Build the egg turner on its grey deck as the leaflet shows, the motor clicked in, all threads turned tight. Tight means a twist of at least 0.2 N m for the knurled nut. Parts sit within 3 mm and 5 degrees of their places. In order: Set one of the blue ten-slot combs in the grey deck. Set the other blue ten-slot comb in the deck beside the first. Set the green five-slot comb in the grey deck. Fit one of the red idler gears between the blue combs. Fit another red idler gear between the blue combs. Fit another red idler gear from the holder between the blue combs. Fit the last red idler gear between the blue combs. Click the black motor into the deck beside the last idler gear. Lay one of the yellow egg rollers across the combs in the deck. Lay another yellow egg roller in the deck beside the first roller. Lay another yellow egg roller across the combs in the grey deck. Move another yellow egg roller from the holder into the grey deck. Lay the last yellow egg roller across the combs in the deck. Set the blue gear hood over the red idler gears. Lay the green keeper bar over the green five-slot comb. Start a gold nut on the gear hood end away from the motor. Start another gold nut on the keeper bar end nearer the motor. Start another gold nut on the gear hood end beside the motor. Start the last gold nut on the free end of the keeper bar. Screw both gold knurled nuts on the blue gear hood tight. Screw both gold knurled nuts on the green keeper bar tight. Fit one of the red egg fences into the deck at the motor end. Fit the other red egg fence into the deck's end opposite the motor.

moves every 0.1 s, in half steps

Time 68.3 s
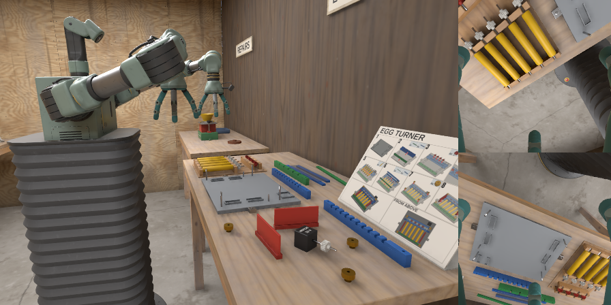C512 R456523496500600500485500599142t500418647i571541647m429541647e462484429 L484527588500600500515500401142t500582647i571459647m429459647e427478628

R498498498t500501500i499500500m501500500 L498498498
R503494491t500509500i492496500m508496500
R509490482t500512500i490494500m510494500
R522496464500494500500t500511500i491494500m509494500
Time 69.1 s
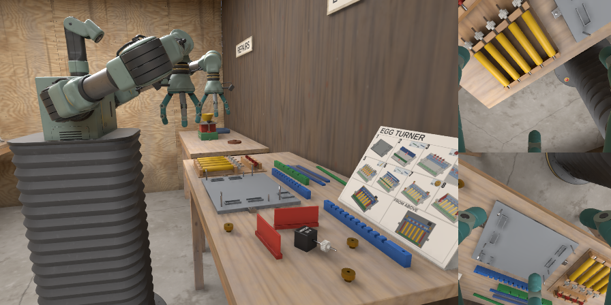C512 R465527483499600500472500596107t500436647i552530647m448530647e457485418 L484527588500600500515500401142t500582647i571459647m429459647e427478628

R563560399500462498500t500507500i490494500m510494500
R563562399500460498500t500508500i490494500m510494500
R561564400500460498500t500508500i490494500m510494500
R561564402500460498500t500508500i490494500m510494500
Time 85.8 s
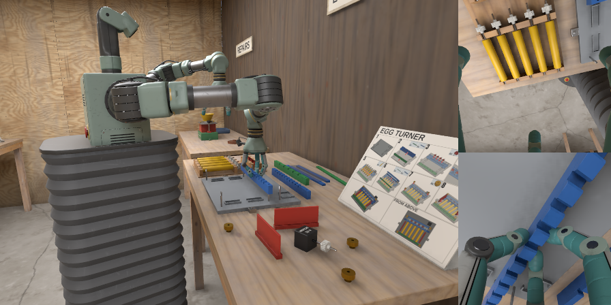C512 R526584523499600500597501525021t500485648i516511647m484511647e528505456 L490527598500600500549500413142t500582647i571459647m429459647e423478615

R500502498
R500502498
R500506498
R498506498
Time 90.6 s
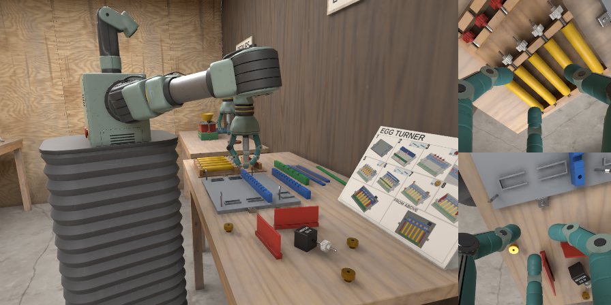C512 R514558468501600501586500448037t500474646i523513647m477513647e516494398 L500552608500600500503500400059t500543647i531482647m469482647e430491615

R487508450 Lt500496499i493504498m507504498
Lt500481494i475514489m525514489
R497502492 Lt500496499i495502499m505502499
Lt500482494i483510492m517510492
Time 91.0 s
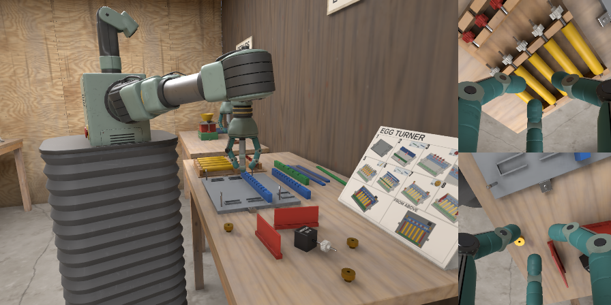C512 R512559462500600500581500442037t500474646i523513647m477513647e512496392 L500552608500600500503500400024t500527644i514492642m486491642e430491615

Lt500505503i513492505m487492505
hold
hold
Li507496502m493496502
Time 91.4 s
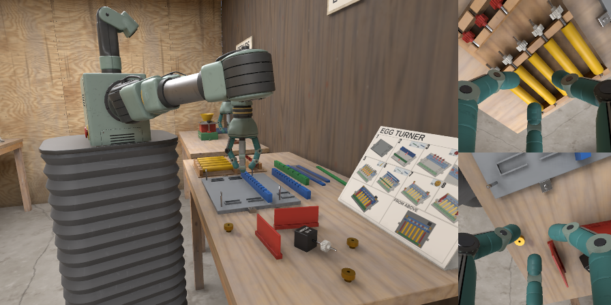C512 R512559462500600500582500442037t500474646i523513647m477513647e512496392 L500552608500600500503500400043t500531647i525485646m475485646e430491615

hold
L496496499
hold
hold
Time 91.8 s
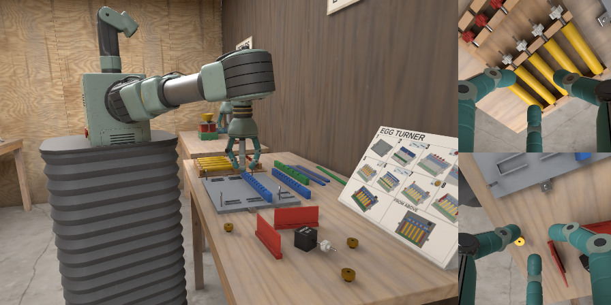C512 R512559462500600500582500442037t500474646i523513647m477513647e512496392 L500551608500600500503500400047t500532647i527484647m473484647e430491616

hold
hold
B500501497
B500503490
B499507478
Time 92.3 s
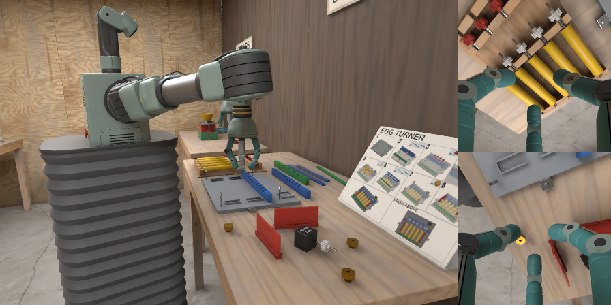C512 R512559461500600500581500441037t500474646i523513647m477513647e511496392 L502551607500600500501500400047t500532647i527484647m473484647e431491616

B499511466
B499515455
B500519446
B499522437
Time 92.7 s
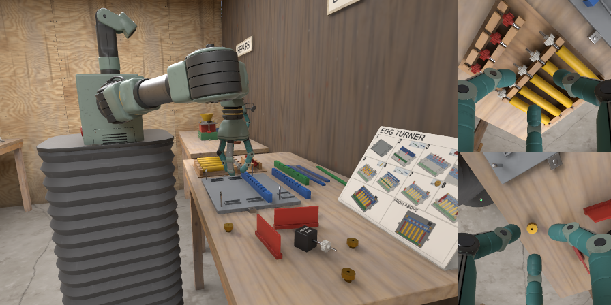C512 R504559452500600500572500430037t500474646i523513647m477513647e496496384 L514551598500600500488500401047t500532647i527484647m473484647e443491616

B499524430
B499525425
B500526421
B500527418
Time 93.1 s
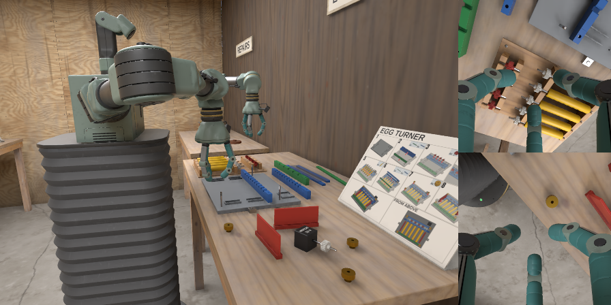C512 R489559440500600500555500416037t500474646i523513647m477513647e467496375 L531551580500600500466500406047t500532647i527484647m473484647e465491613

B500527418
B500527420
B500525424
B499524429
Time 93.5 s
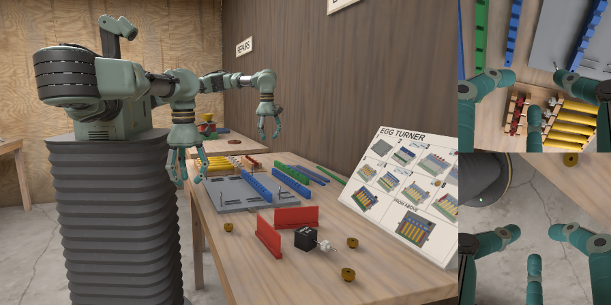C512 R471559431500600500534500406037t500474646i523513647m477513647e435496373 L544551558500600500446500416047t500532647i527484647m473484647e488491605

B499521435
B499519443
B500516453
B499512464
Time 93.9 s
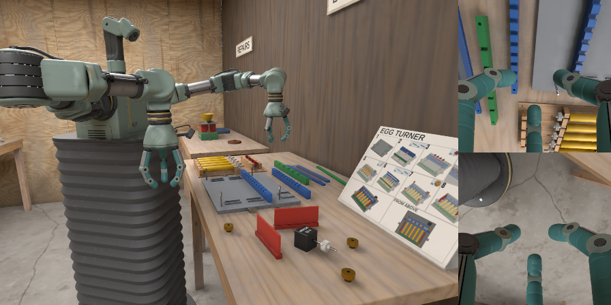C512 R458559427500600500519500402037t500474646i523513647m477513647e411496376 L549551541500600500433500426047t500532647i527484647m473484647e503491596

B500508475
B500504487
hold
hold
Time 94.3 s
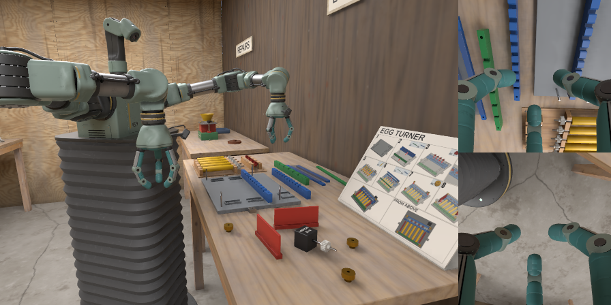C512 R455559427500600500516500401037t500474646i523513647m477513647e405496378 L551552537500600500431500428047t500532647i527484647m473484647e507491593

hold
hold
L511528502500514500500
L525560504500530500500
L539594503500548500500
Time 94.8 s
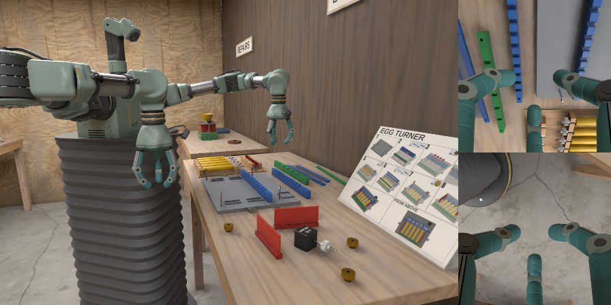C512 R455559427500600500516500401037t500474646i523513647m477513647e405496378 L552555538500600500427500432047t500532647i527484647m473484647e507493592

L549612503500558500500
L551620503500562498500
L547620504500562498500
L536610506500550498500
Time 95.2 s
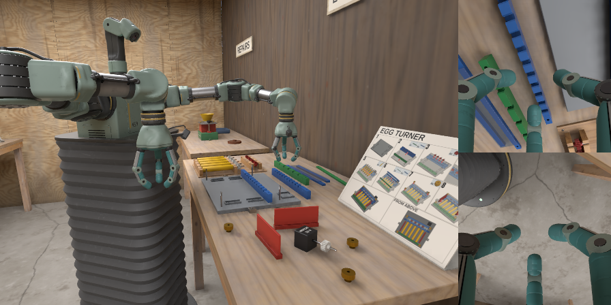C512 R455559427500600500516500401037t500474646i523513647m477513647e405496378 L560574538500600500409500459047t500532647i527484647m473484647e510504586

L523592504500536498500
L513560504500520498500
L504530501
L500508500500504500500
